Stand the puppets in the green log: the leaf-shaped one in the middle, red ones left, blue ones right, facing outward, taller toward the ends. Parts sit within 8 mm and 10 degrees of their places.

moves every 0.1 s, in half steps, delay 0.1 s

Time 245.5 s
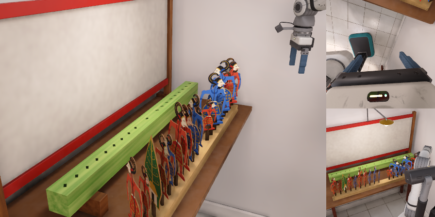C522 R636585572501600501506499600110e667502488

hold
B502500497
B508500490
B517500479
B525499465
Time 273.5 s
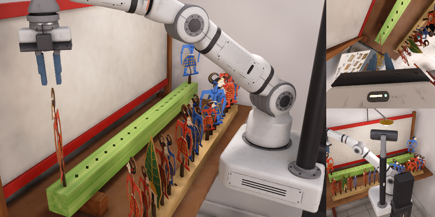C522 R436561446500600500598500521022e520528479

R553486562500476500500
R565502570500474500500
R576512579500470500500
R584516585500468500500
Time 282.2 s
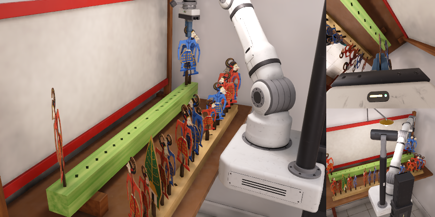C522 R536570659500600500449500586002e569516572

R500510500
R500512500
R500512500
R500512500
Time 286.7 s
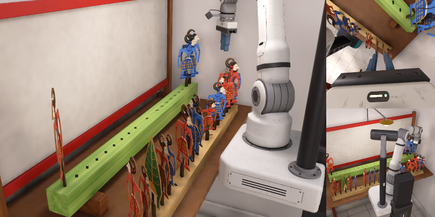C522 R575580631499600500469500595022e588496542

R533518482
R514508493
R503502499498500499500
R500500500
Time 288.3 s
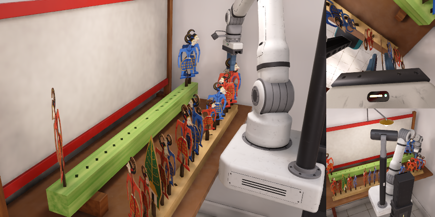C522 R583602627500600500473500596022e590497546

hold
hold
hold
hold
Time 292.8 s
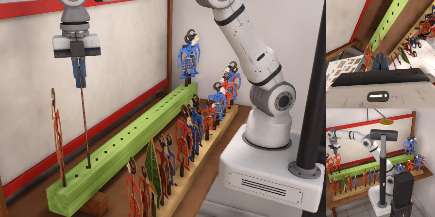C522 R449568459500600501597500524002e537509488

R486506487
hold
hold
hold
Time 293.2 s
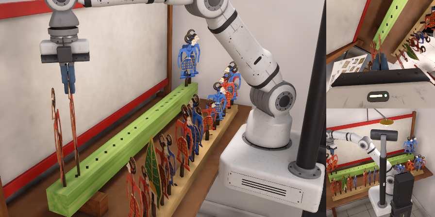C522 R444569454500600500598500519002e532513486

R499500502
R496500503
R491500505
R489502506
R491504505
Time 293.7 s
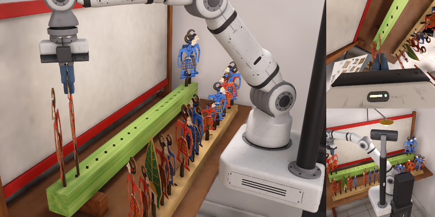C522 R443569455500600500598500519002e532514486

R494504504
R496504503
R499508502
R500510500
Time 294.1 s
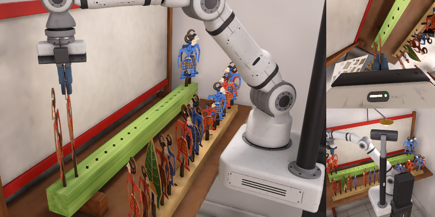C522 R442570456500600500598500519002e530515486

R501510498
R501512498
R500512500
R502510501
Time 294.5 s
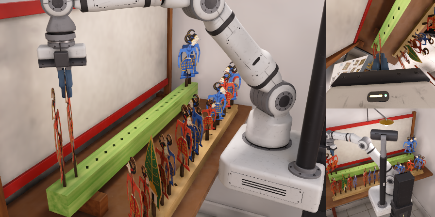C522 R442573456500600500598500519002e530515486

R502510501
R500512500
R500512500
R500512500
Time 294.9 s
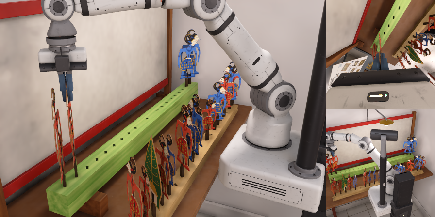C522 R442575456500600500598500519002e530515486

R500510500
R500510500
R500512500
R500512500
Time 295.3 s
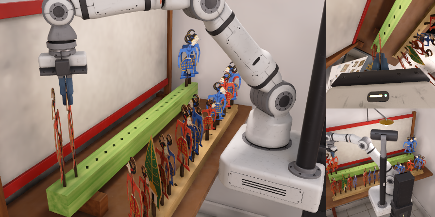C522 R442577456500600500598500519002e530515486

hold
hold
R500502500500500500520
hold
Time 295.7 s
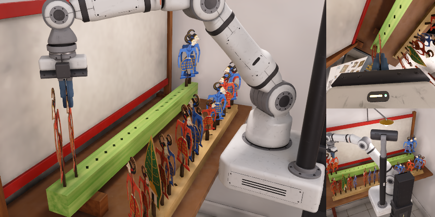C522 R442579456500600500598500519002e530515486

hold
hold
hold
hold
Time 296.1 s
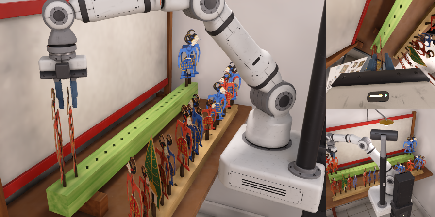C522 R442580456500600500598500519022e530515486

hold
hold
R500484500
R500466500
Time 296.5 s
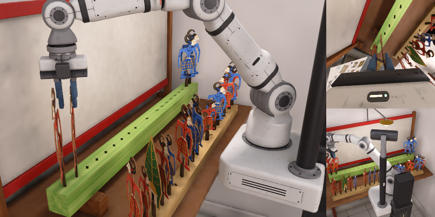C522 R442579456500600500598500519022e530515486

R500442500
R499426502
R500426504
R505442509501498498500
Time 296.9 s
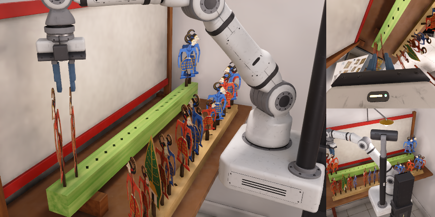C522 R442566456499600500598501519022e530515486

R529466518499496497500
R555488528500494500500
R583508539499492502500
R599524544500490500500
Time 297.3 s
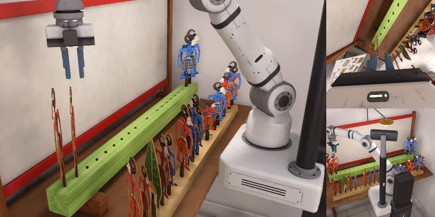C522 R447561460500600500598500522022e536510489

R605536545501490498500
R609540546500490500500
R612542548500490500500
R614544549501490498500
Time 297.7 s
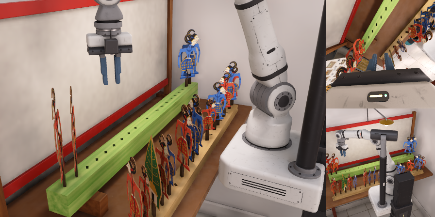C522 R469567469500600500596500529022e557497497

R611546545501490498500
R611548545501490498500
R612546548501490498500
R610546547501492498500
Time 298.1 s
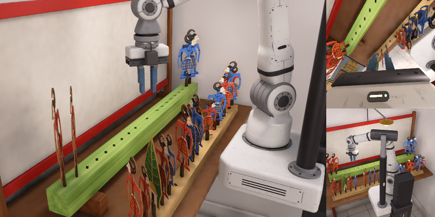C522 R493577478500600500593500536022e578491504

R600542542500492500500
R587536536500492500500
R562526527501494498500
R539516516
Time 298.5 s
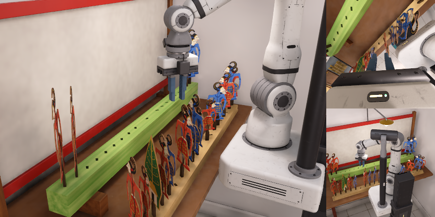C522 R516587488500600500590501543022e597490509

R514506507
R505502503
R500500500
hold
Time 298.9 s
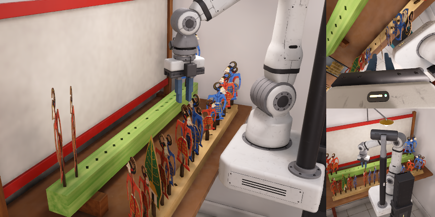C522 R519588490500600500590500543022e601490510

hold
hold
R502530501500498500500
R504562502
R502578501
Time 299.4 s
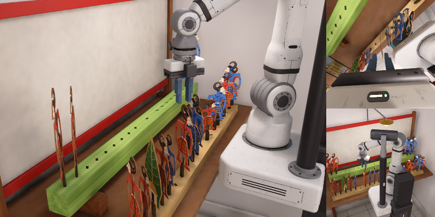C522 R519590489500600500590500544022e600490510

R500572500
R498544499
hold
R502500501
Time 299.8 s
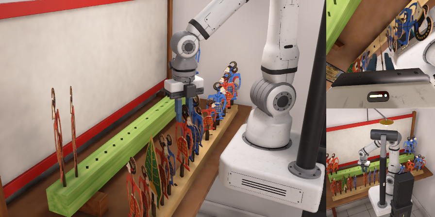C522 R519604489501600500590499544022e591490508

hold
R500500500500500500478
hold
hold
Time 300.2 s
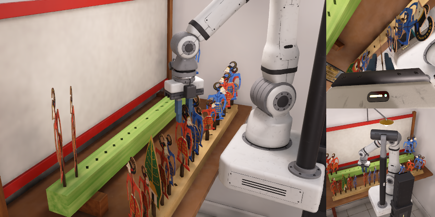C522 R519604490500600500590500544021e591490508

hold
hold
R502500501500500500500
R502498501
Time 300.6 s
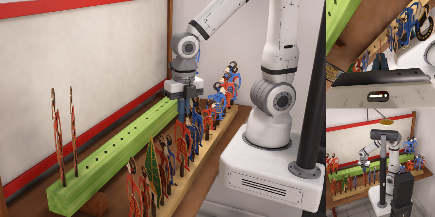C522 R519604489500600500590500544002e591490508

R500484500
R500466500
R502440501
R497420501
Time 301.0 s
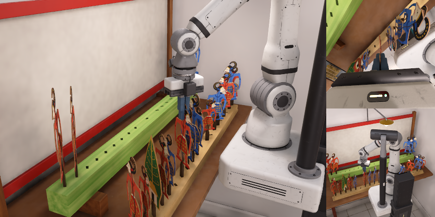C522 R519601489500600500590500544002e594490508

R474416503500502500500
R444424507500506500500
R408438503500510500500
R387448496500512500500
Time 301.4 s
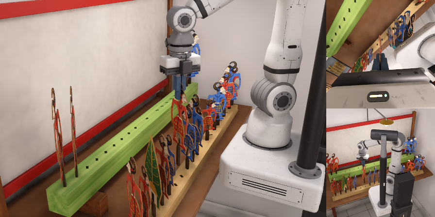C522 R516586490500600500590500543002e598490509

R379454476500512500500
R380458459500512500500
R383464448499512502500
R385468444499512502500
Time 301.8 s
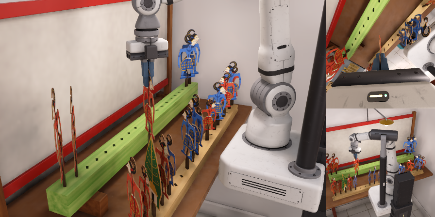C522 R489574486501600500594499534002e577491505

R384476441499514502500
R385488440500514500500
R395504442500512500500
R408514451499510502500
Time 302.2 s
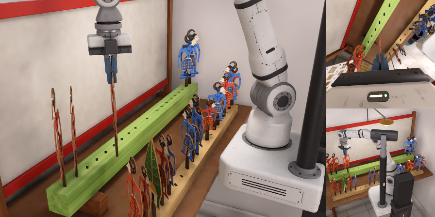C522 R468569476501600500597500526002e554498498

R435514465
R462510478499504502500
R485504491
hold
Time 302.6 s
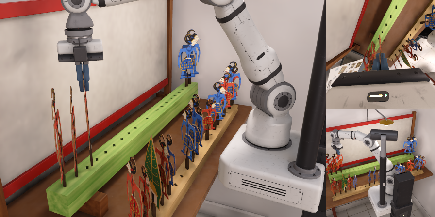C522 R450572466501600500598500519002e539507492

R500500500
hold
R499500502
R496500503
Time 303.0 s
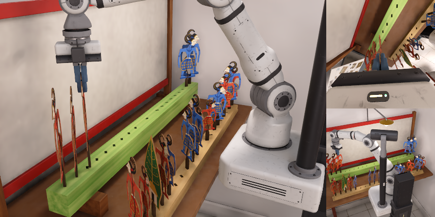C522 R449572466500600500598500519002e539507492

R493500506
R490500507
R490502507
R491502505
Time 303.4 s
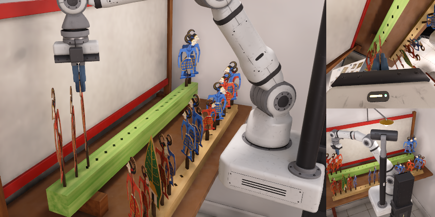C522 R448572467500600500598500519002e538508492

R494504504
R496506503
R500510500
R500512500
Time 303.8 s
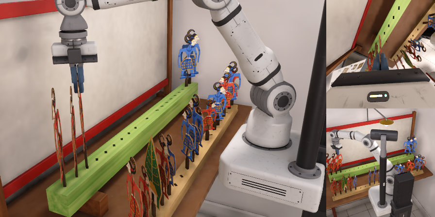C522 R447574468500600500598500519002e536509492

R500512500
R500510500
R500510500
R501510498
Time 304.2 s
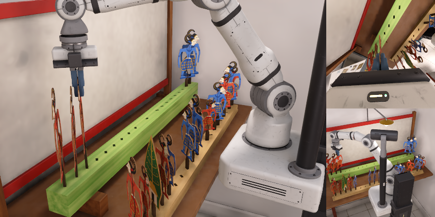C522 R447576468500600499598500519002e536509492

R500512500
R500512500
R502512501
R500510500
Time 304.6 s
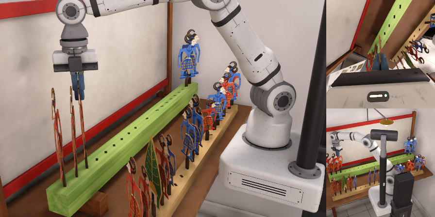C522 R447579468500600500598500519002e536509492

R500510500
R500512500
R500512500
R500510500
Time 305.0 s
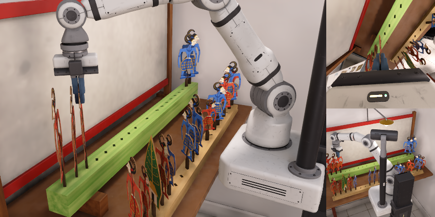C522 R447581468500600500598500519002e536509492

hold
hold
R500502500502500501520
hold
hold
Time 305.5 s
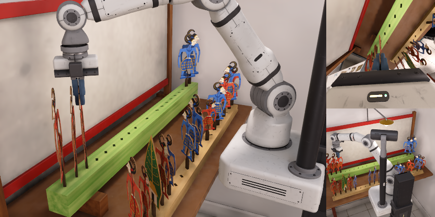C522 R447582468500600500598500519004e536509492

hold
hold
hold
hold
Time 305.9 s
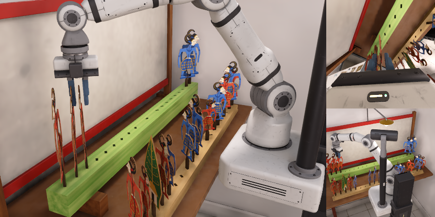C522 R447582468500600500598500519022e536509492

hold
hold
R500484500
R500464500
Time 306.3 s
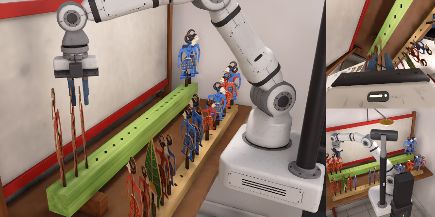C522 R447582468500600500598500519022e536509492

R499434502
R501416503
R509416509498498499500
R523430517498496499500
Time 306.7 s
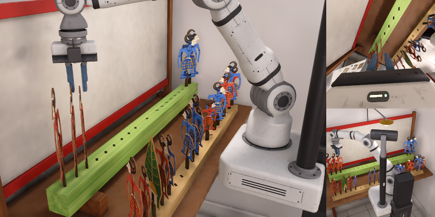C522 R447570468500600500598500519022e537509492

R549458532500494500500
R575488544500494500500
R598512555500492500500
R608526561500490500500
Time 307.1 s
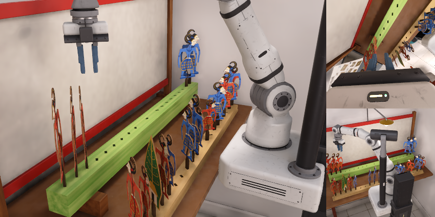C522 R456561474500600500597500522022e547502496

R613536561500490500500
R613540561501490498500
R613544561501490498500
R611544561500490500500
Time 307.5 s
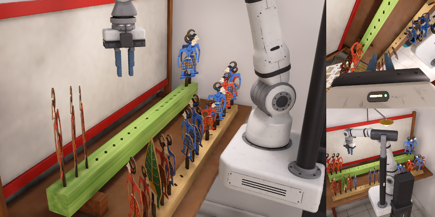C522 R479568487500600499595501530022e570492504

R613544560500492500500
R613544560501492498500
R611544561503490499500
R609542560503490499500
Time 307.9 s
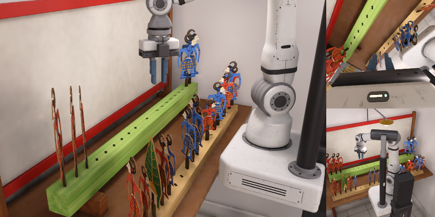C522 R503577499499600499593501536022e592490508

R603540554501492498500
R590536549501492498500
R564526534501494498500
R539516520
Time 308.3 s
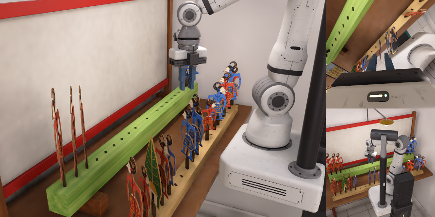C522 R525586511499600500591501542022e611491508

R517506510
R505502504
R499500502500498500500
hold
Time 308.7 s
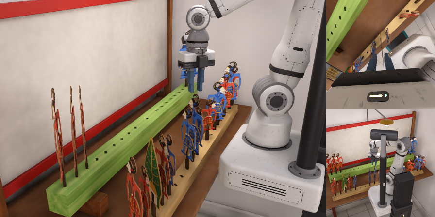C522 R530588514500600500590500543022e615492506

R500498500500500500500
R500504500
R501530503
R503560504500502500500
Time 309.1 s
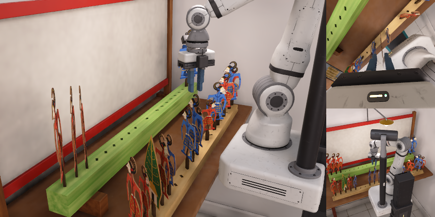C522 R530588514500600500590500544022e615492506

R501576503
R497572501
R498544499
hold
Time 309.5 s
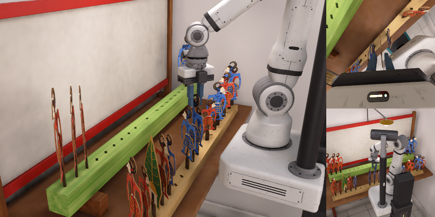C522 R530603514500600500590500543022e606490507

hold
hold
R499500502500500500478
hold
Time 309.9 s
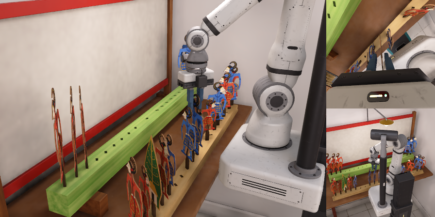C522 R530604514500600500590500543022e605490507

hold
hold
hold
hold
